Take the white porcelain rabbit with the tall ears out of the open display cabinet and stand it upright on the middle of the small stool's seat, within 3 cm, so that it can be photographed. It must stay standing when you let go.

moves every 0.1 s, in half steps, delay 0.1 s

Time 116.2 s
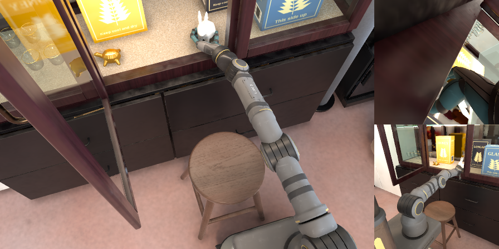C563 R503732460505512599400495506058t512505605i518576607m504576605e552716338

R499472484t502539491i499483500m500480497
R498468482t502541489i499481499m500478496
R497468482
R498472486
R499480490
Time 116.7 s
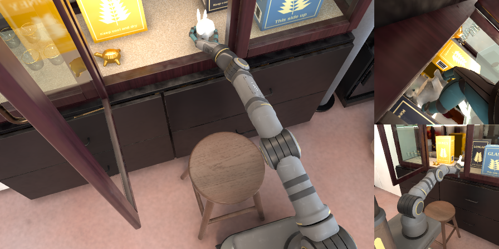C563 R502726456505512599400495506057t512506605i518576607m504576605e549703336

Rt502537491i499484499m500480497
R501494497t501532494i499488500m499484498
Rt501525496i499492500m499486499
Rt500519498i500496500m499488499
Rt499515499i500498500m500489499
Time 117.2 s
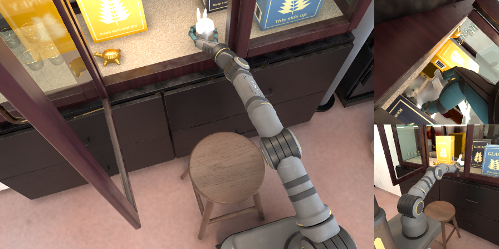C563 R502725455505512599400495506058t514506605i518577606m504577606e549700335

R499496498500498500500t498521497i500493500m500483497
R496490489501494502500t500535492i499483500m500478496
R494484475501490502500t500540490i499480500m500477496
R492478454501486502500t500541489i499480499m500476495
R494476439501482502500
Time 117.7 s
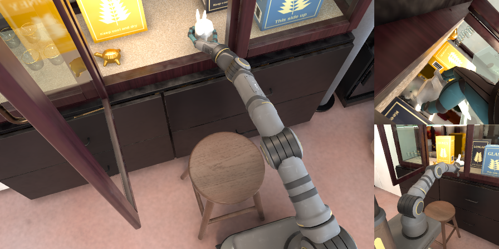C563 R501723452501512599400495501057t514506605i518576606m503576606e549697334

R498476421499476503500
R507484408499472503500
R518496396499470503500
R526508389499468504500
R532522389499466504500
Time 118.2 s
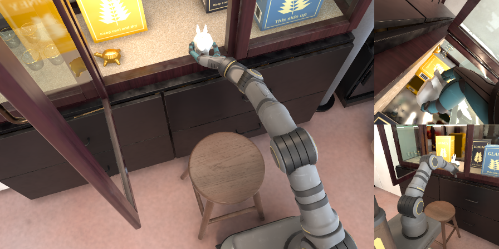C563 R501720432481512597402493481057t514506605i517575606m503575606e551680325

R538534394499466504500
R542546399499468503500t500539490i500482499m501477496
R540552401499468503500
R542558405499468503500t499538490i500484499m500478496
R540564408499468503500
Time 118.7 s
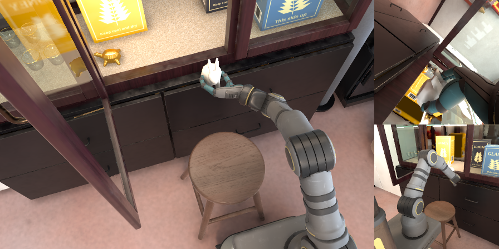C563 R509730407456511589410490457057t514506605i518575606m504576606e557671320

R541570412499470503500t499537491m500478496
R540572414498470501500
R539578417498472501500t500535492i500486500
R538580421500472500500m500479496
R535586424500472500500t500534493i499487500
